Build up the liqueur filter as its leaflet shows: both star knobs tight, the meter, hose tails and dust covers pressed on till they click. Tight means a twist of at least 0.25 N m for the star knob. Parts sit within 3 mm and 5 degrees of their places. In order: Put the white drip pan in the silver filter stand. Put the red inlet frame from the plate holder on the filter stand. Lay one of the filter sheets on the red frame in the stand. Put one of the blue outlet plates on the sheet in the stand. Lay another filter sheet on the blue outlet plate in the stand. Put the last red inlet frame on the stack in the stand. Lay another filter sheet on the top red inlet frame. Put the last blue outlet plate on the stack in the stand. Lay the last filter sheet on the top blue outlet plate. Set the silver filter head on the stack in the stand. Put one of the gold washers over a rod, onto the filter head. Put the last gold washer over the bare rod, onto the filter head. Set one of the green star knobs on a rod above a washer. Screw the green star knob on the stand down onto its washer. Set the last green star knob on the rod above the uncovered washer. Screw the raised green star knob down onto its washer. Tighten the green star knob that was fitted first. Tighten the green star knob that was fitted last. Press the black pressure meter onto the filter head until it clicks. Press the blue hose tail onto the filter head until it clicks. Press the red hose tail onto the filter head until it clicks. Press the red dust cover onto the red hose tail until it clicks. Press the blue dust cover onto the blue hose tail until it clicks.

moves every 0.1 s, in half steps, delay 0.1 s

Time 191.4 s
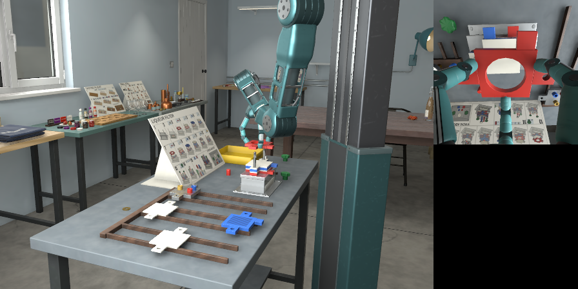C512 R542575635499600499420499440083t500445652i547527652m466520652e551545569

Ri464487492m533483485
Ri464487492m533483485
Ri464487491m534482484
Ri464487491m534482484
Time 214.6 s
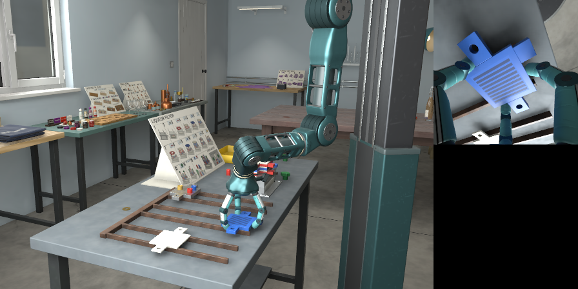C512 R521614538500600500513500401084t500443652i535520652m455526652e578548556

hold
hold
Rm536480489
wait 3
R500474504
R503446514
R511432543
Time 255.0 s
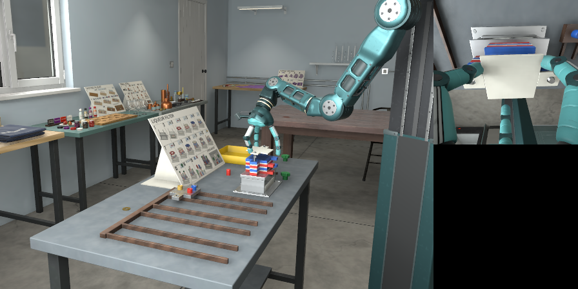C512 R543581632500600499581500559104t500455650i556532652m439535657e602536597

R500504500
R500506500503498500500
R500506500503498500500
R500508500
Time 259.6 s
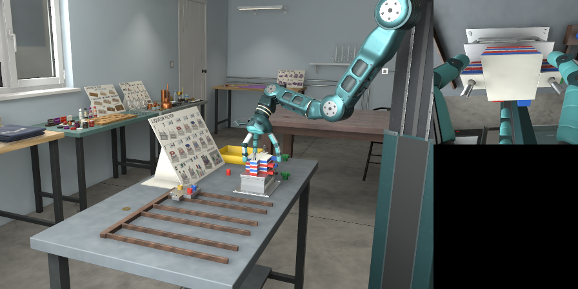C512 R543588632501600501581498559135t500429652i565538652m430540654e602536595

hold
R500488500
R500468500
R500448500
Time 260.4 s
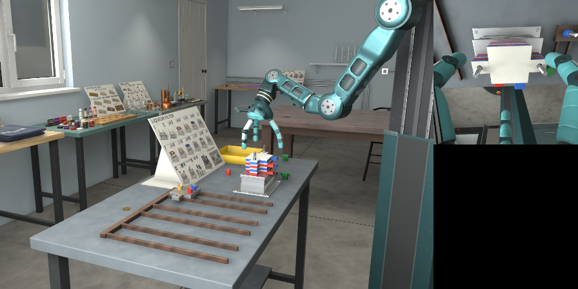C512 R543574632501600502581498559135t500428652i563536652m429541653e601535597

R499488499m504498500
Rm504498500
R500500500m503498500
Rm503498500
Rm503498500 B502500496
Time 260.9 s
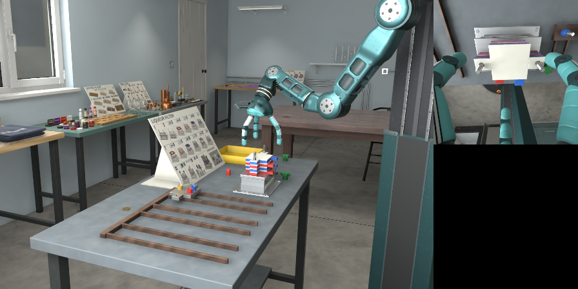C512 R542572632501600501581498559130t500428653i563536652m435538653e600534597

B509500486
B519500471
R497502500 B529499455
B537498441
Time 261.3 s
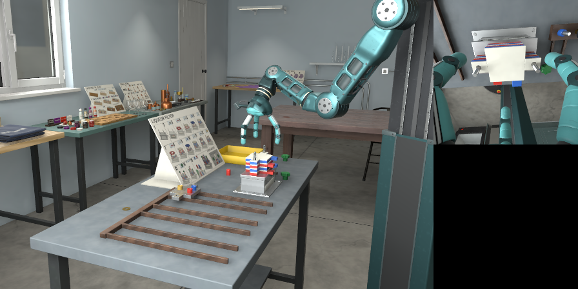C512 R541572637501600501585498553128t500428653i563536652m437536653e596534598

R496502499500502500500 B543497432
B547497428
R500500503 B549496425
B548496426
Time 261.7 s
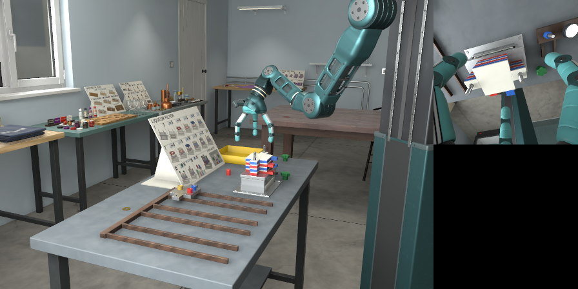C512 R538572649501600501594498533128t500428653i563536652m437536653e584535600

B546497430
B542497439
B535498448
B526498461
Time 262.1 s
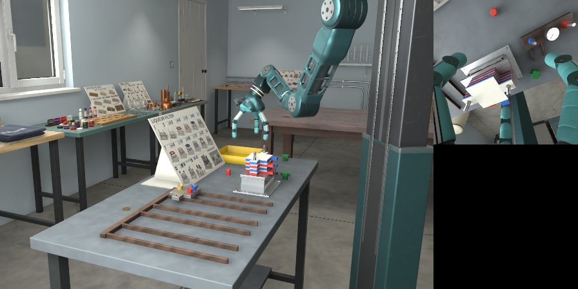C512 R538572661502600501599498515128t500428653i563536652m437536653e574534604

B516499476
R504498499
R503498497500498500500
hold
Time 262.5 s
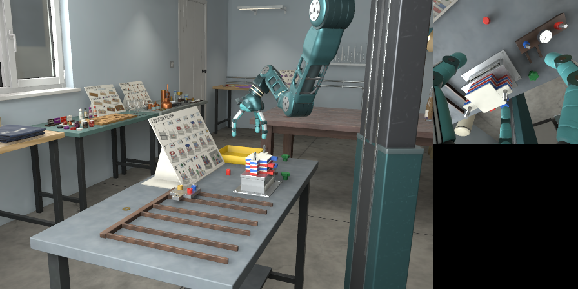C512 R538572664502600500599498511128t500428653i563536652m437536653e572534605

hold
hold
R494502498
R480510483500496500500
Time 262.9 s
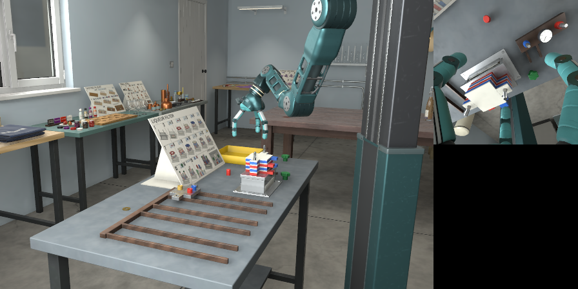C512 R538572664502600501599498512128t500428653i563536652m437536653e572534605

R463518465500490500500
R443528444500484500500
R425536427500482500500
R411542419499480502500
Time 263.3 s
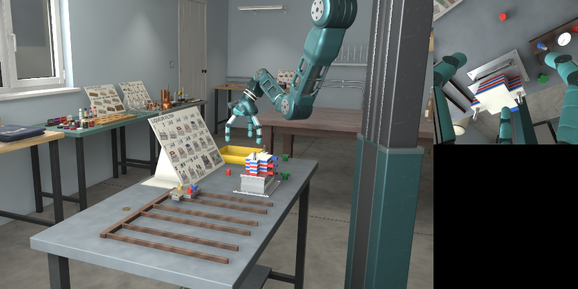C512 R527578653502600501598498522128t500428653i563536652m437536653e568538598

R408544415499478502500
R410546414499478502500
R412544415499478502500
R410544414497478501500
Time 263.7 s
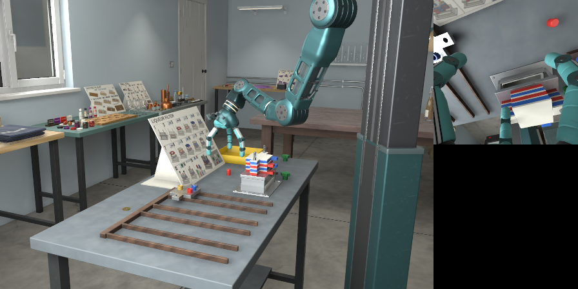C512 R507587635502600501593498537128t500428653i563536652m437536653e562540589

R409544416499478502500
R409544418499478502500
R409542418499478502500
R416540422499480504500
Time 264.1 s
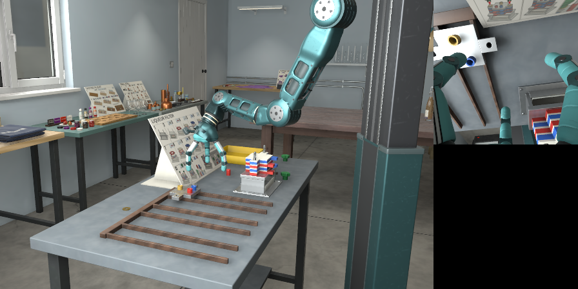C512 R488597617502600500586498552128t500428653i563536652m437536653e554539585

R426536430499482504500
R443526448499486502500
R460516466499490502500
R482508486
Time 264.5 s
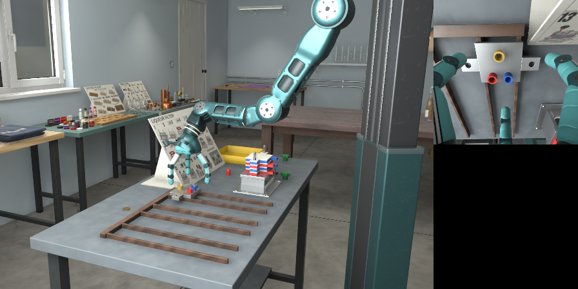C512 R476602606501600500580499560128t500428653i563536652m437536653e547536583

R495502496
hold
hold
hold
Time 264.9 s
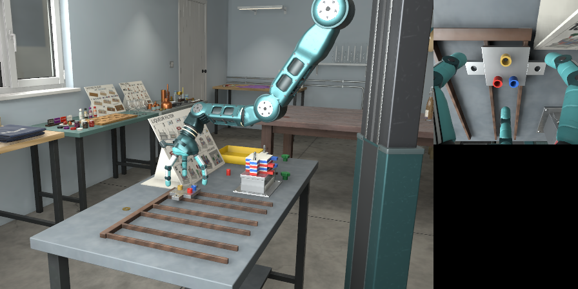C512 R475603605500600500579500561128t500428653i563536652m437536653e545535583

hold
R501500498
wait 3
R500524500t500504500i495497500m504498500
R502546501t500510500i490494500m509495500
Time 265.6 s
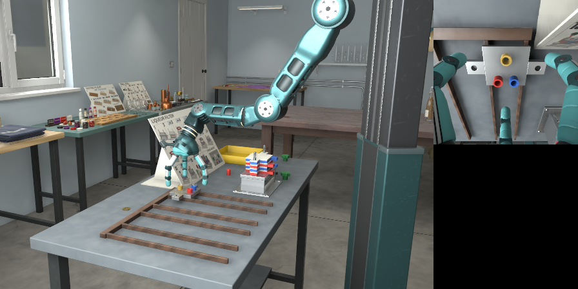C512 R475605604500600500579500561127t500429653i562536652m438536653e545535583

R502552501t500510500i489494500m509495500
R502544501t500508500i489494500m509495500
R502528501t500505500i489494500m509495500
Rt500504500i489494500m509495500
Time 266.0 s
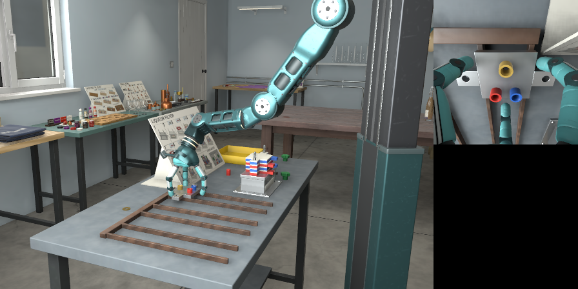C512 R475614605501600500579500561101t500440653i549528652m449530653e543533585

Rt500506500i501500500m510494500
Rt500499500m510494500
Rt500495500m510494500
Rt500495500m510494500
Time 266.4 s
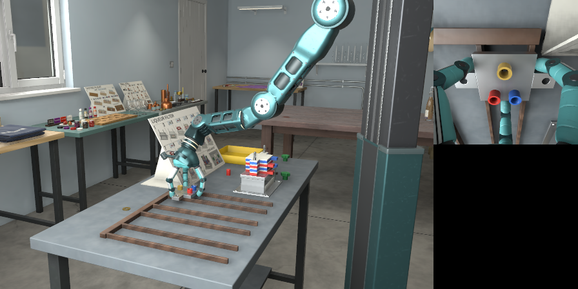C512 R475614605500600500579500561092t500441653i549528652m459524653e543533585

Rm511494500
Rt500514499i487492499m511494497
Rt500526498i473484496m521488492
Rt500534495i462478490m530482485
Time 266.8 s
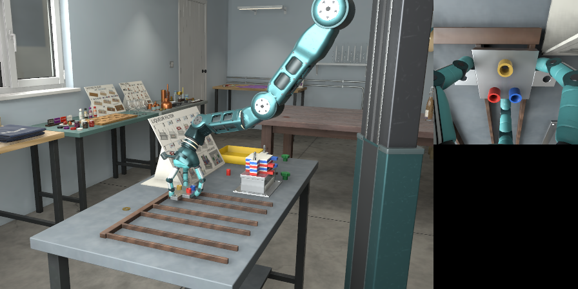C512 R475614605500600500579500561086t500442652i548528652m465520653e543533585

Rt500528495i465480490m532482485
hold
hold
Rt500527496
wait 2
R501472498
R505444497
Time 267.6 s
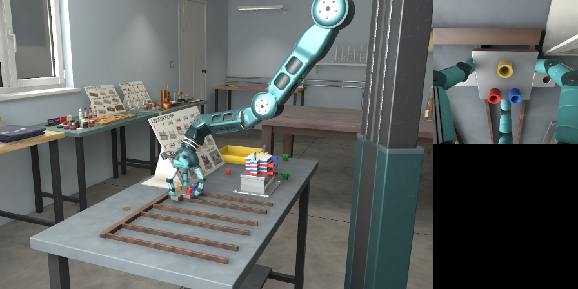C512 R475614605500600500579500561083t500444652i546527652m466520652e544534584

R517416493i465481490m531483486
R532398487i465481490
R541386484i465482490
R543384483i465482490m531483486
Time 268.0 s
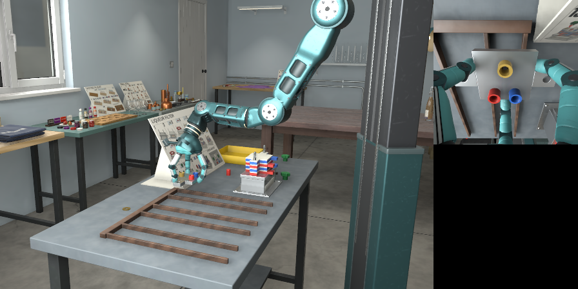C512 R480595603500600500579500561083t500444652i546527652m466520652e552539580

R538396485i464482490m531483486
R532410487i464482490m531483486
R525432489i464482490m531483486
R517454493i464482490m531483486
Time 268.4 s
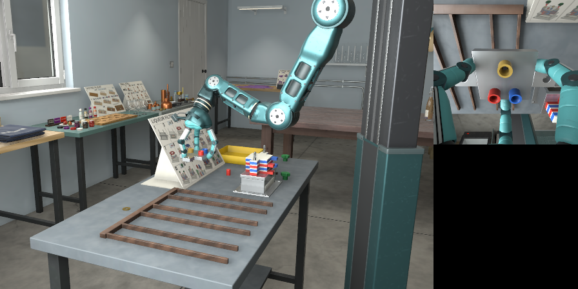C512 R487575600500600500579500561083t500444652i546527652m466520652e555541579

R508476496i464482490m531483486
R503490499i464483490m531483486
Ri464483490m531483486
Ri464483490m531483486
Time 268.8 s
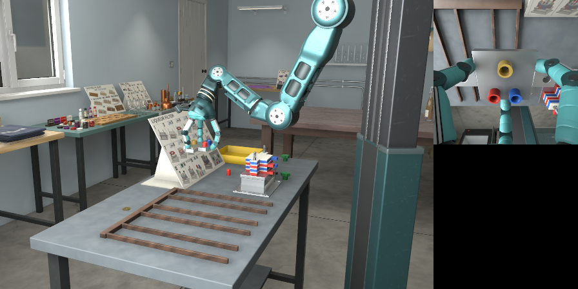C512 R489570599500600500579500561083t500444652i546527652m466520652e554540579

Ri464483490m531483486 B499500499
Ri464483490m531483486 B491500491
Ri464483490m531484486 B477501474
Ri464483490m531484486 B462502452
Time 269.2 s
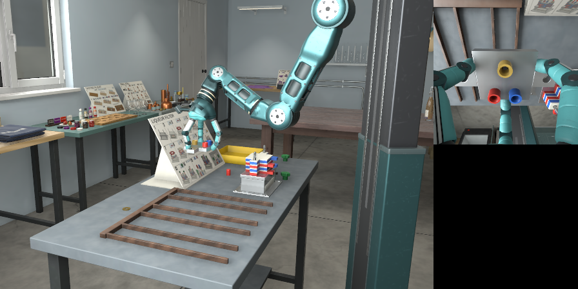C512 R491571599501600500579499561083t500444652i546527652m466520652e556540579

R513492504i464484490m531484486 B451504434
Ri463484490m531484486 B445504429
Ri463484490m531484486 B444505429
Ri463484490m531484486 B450504437
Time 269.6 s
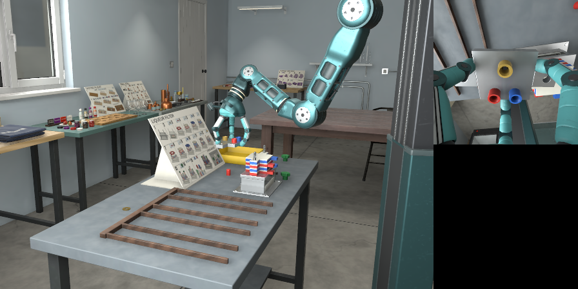C512 R525570620500600500589500545083t500444652i546527652m466520652e584540587

Ri463484490m531484486 B461504450
Ri463484490m532484486 B476503469
Ri463484490m532484486
R490502500i463485490m532484486
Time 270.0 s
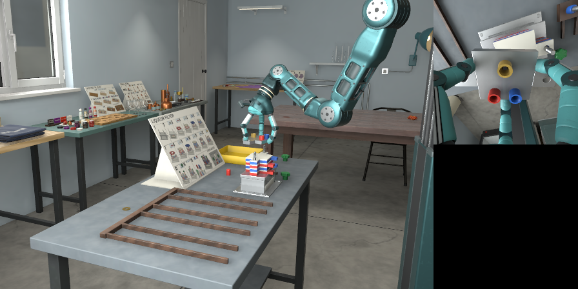C512 R543570627500600500594500535083t500444652i546527652m466520652e599540589

Ri463485490m532484486
Ri463485490m532484486
Ri463485490m532484486
Ri463485490m532484486
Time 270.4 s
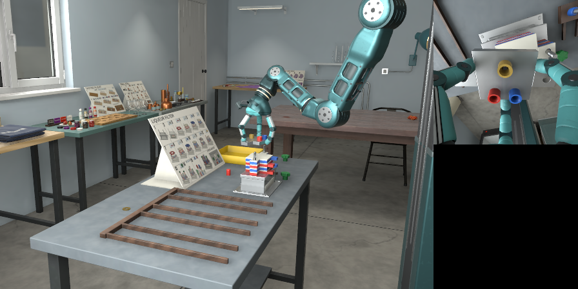C512 R541571627501600500593500536083t500444652i546527652m466520652e598540589

Ri463485490m532484486
Ri463485490m532484486
Ri463485490m532484486
Ri463485490m532484486
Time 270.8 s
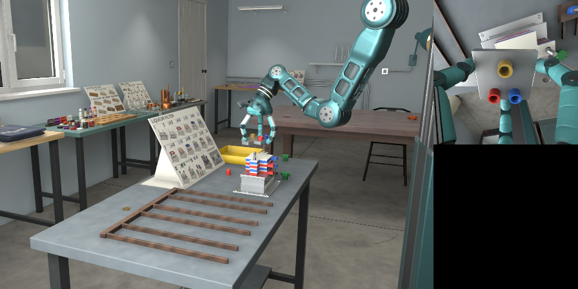C512 R541570627500600500593500536083t500444652i546527652m466520652e598540589

Ri463485490m532484486 B500500500
R506502506500492500500i463485490m532484486
R512508514500480500500i463486490m532484486
R513514524500470502500i463486490m532484486
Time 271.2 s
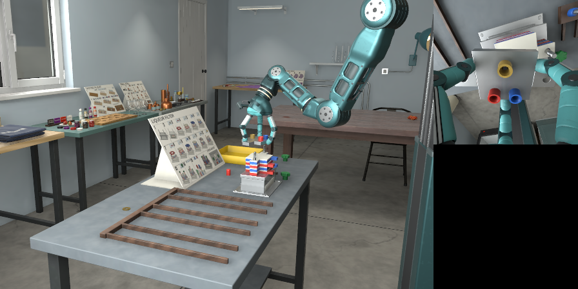C512 R542572628501600500591500542083t500444652i546527652m466520652e598540590

R515518528500466502500t500526496i462486490m533484486
R513516526500470500500i462486490m533484486
R512510518500478500500i462486490m533484486
R506504510500488500500i462486490m533484486
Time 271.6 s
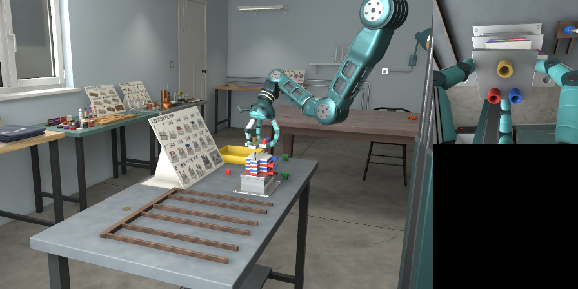C512 R545575633500600500580500560083t500444652i546527652m466520652e598538594

Ri462486490m533484486
R500498498i462486490m533484485
Ri462486490m533484485
Ri462486490m533484485
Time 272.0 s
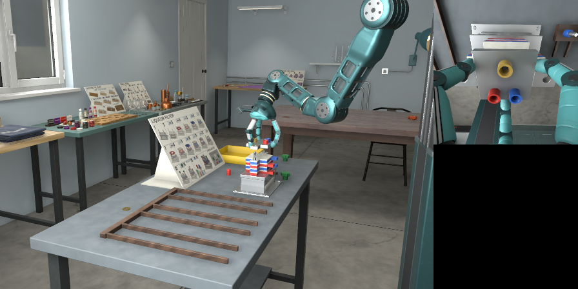C512 R545576634500600500579500562083t500444652i546527652m466520652e597538595

R500500500502500500500i462486490m533484485
R502504502502500502500i462486490m533484485
R502508502502500502500i462486490m533484485
R502508500502500502500i462487490m533484485
R500508500i462487490m533484485
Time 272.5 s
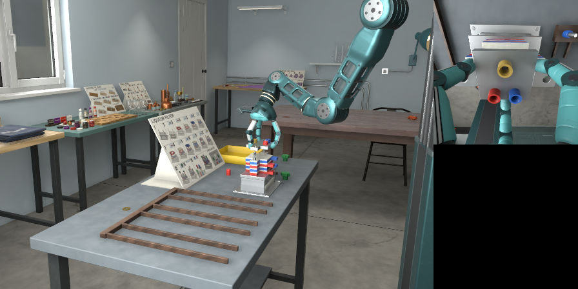C512 R545577634499600501579500562083t500444652i546527652m466520652e598538594

R500508500i462487490m534484485
R500508500t500525496i462487490m534484485
R500508500i462487490m534484485
R500508500i462487490m534484485
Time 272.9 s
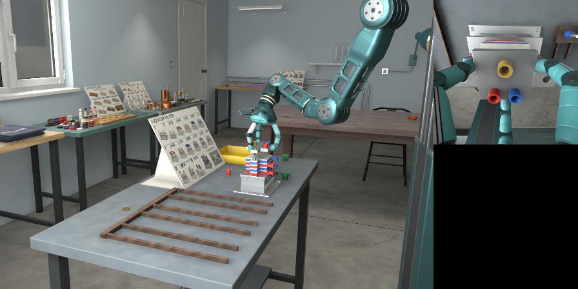C512 R545579634499600501579500562083t500444652i546527652m466520652e599539594

R500506500502500500500i462487490m534484485
R500504500i462487490m534484485
Ri462487490m534484485
R502498498i462487490m534484485
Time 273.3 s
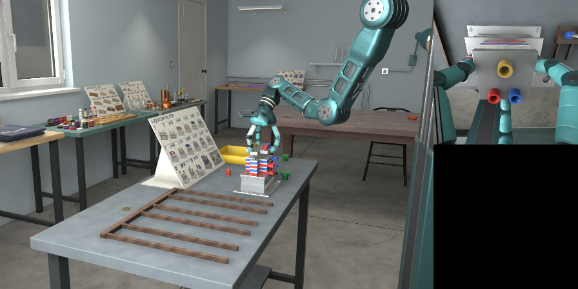C512 R545581634499600502579500562083t500444652i546527652m466520652e599539593

Ri462487490m534484485
Ri462487490m534484485
R500502500i462487490m534484485
R500506500i462487490m534484485
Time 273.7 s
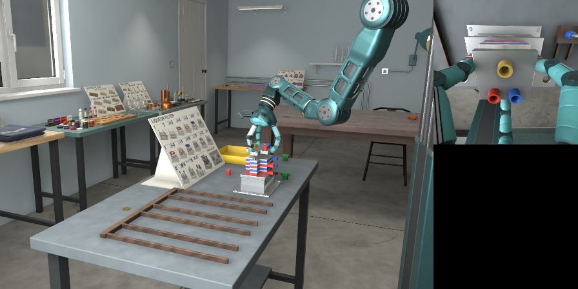C512 R545581634499600502579500562083t500444652i546527652m466520652e599539593

R500510498i462488490m534484485
R500510498i462488490m534484485
R500510498i462488490m534484485
R500508500i462488490m534484485
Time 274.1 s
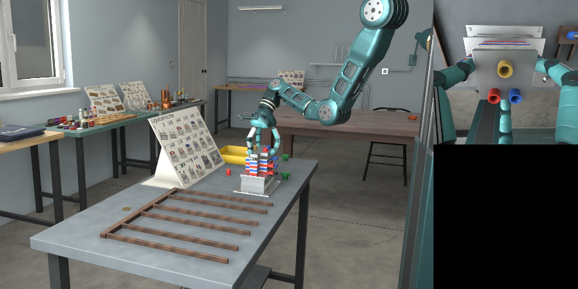C512 R545583634499600502579500562083t500444652i546527652m466520652e599539593

R500506500i462488490m534484485
Ri462488490m534484485
Rt500524497i462488490m534484485
Ri462488490m534484485
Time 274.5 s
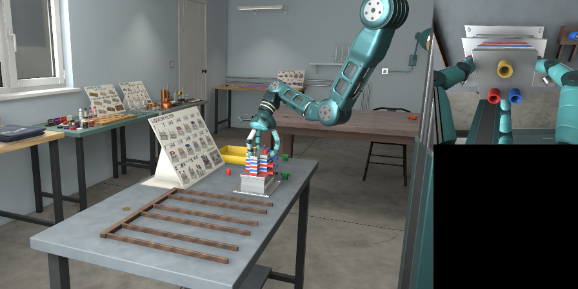C512 R545585634499600502579500562083t500444652i546527652m466520652e599539592

Ri462488490m534484485
R502502500i462488490m535484485
R502508500i462488490m535484485
Ri462488490m534484485
Ri462488490m534484485
Ri462489489m534484485
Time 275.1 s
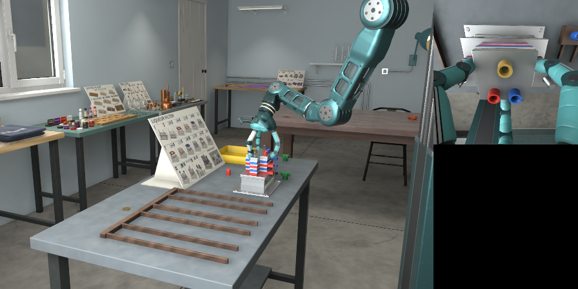C512 R545586634499600502579500562083t500444652i546527652m466520652e600540592

Ri462489490m534484485
R500500500t499520497i469490493m530486488
Rt499515500i473492496m526488492
Rt499504503i487496502m508498501
Rt500485504i504506504m482512505
R500500498500500500500t500477501i523514501m464521501
Rt500477498m466520498
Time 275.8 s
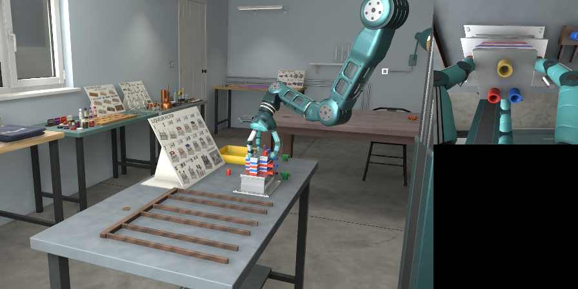C512 R545586634499600502579500562087t500441655i547527655m463521655e599539592

Rt500486497i519511497m476514495
R500500500t500494498i509505497
Rt500496499
hold
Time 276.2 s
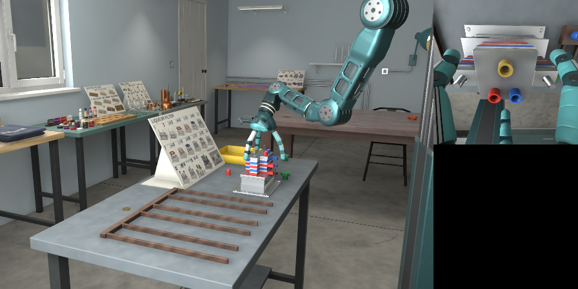C512 R545586634499600502579500562148t500418653i571541653m428542653e600540592

Rt500497500
R500498500t500504500i499499500m501499500
R500476500t500512500i494497500m506496500
R500448500t500512500i490494500m510494500
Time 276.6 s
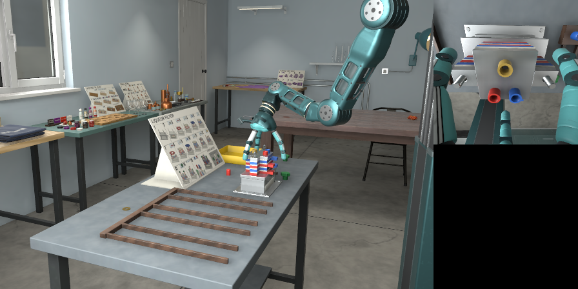C512 R546586634499600502579500562148t500417653i571541653m428542653e599540592

R500436500t500510500i491495500m510494500
R500438500t500506499i491495499m509495499
R500460500t500505500i491495500m509495500
R500484500t500505500i491495500m510494500
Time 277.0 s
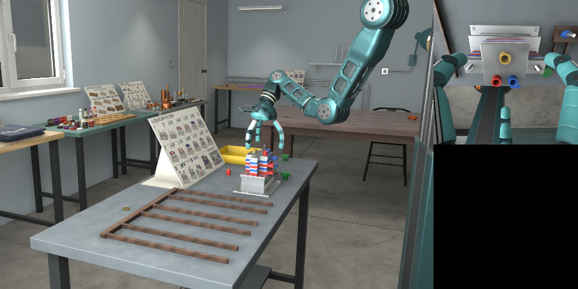C512 R545574634498600502579500562124t500430653i561535653m439535653e598538594

Rt500506500i490494500m510494500
R500500500t500507500i490494500m510494500
Rt500508500i490494500m510494500
Rt500508500i490494500m510494500
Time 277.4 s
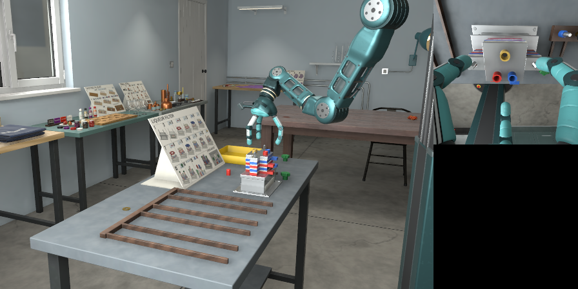C512 R545572634499600502579500562099t500438653i548528653m452528653e598538595

Rt500508500i490494497m510494497 B501500503
Rt500508500i490494493m510494492 B505500510
Rt500508500i490494488m510494488 B512500521
Rt500510499i489494487m510494487 B518501533
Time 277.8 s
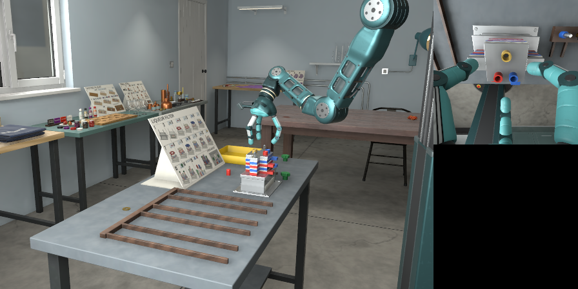C512 R543572632498600502577500563072t500448653i535520648m465520648e594538594

R492502498t500512493i490494490m510494491 B524501543
Rt500512489i491495495m509495495 B529501552
Rt500512486i493496498m507496498 B534502559
Rt500511490 B537502568
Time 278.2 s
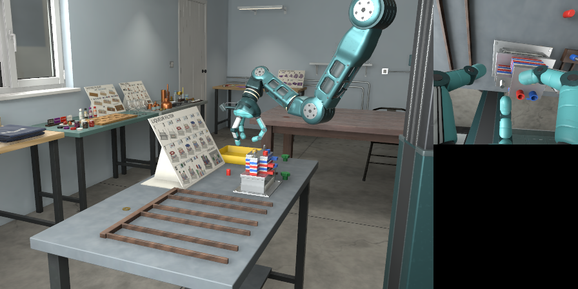C512 R523572620498600501568500573045t500463644i523514637m477513637e578538588

Rt500509494 B540503573
R499500498t500507498 B542503578
Rt500506499 B543503580
Rt500495503i497498499m503498499 B544503579
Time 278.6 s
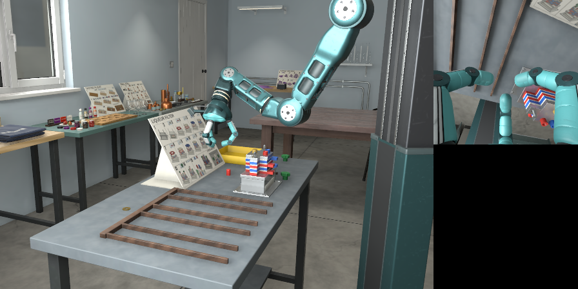C512 R495572595498600501550500587032t500474636i520512636m480512636e555538576

Rt500502500i500500501m500500501 B543503579
B541503576
Ri501501501m499501501 B538503571
B535502564
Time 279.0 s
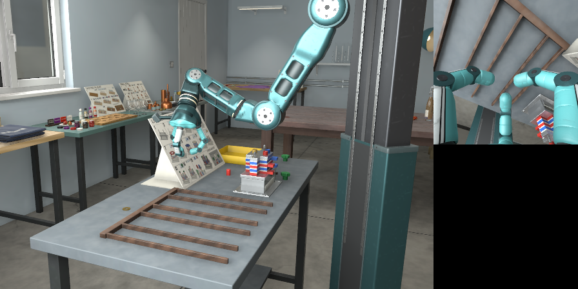C512 R475572567498600501531500595031t500475637i519511637m480511637e540538563

B531502556
B526502548
B521501538
R503498503 B515501526
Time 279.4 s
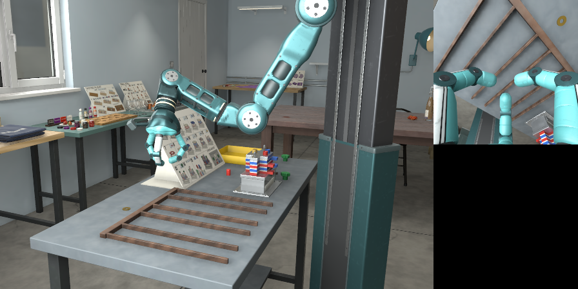C512 R461572537498600501513500599030t500476636i520511637m480512637e525538545

B508501516
R503498506
hold
hold
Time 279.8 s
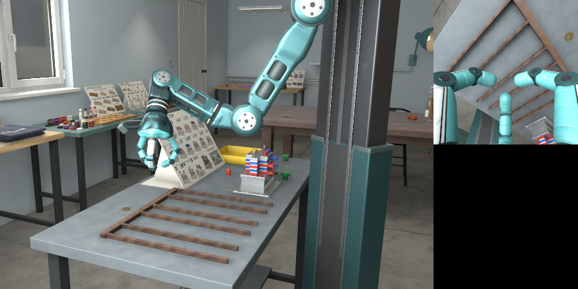C512 R459572532498600500510500600030t500476636i520511637m480512637e524538543

hold
hold
R485506513500516500500 B500500500
R473510533500534500500
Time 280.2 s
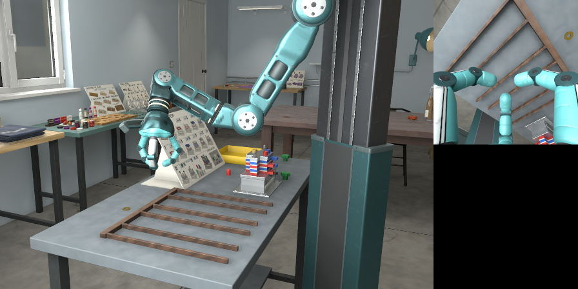C512 R460572532498600500509500600030t500476636i520511637m480512637e524538543

R461516555499554499500
R448520571499570499500
R434526585500584500500
R425530593500594500500
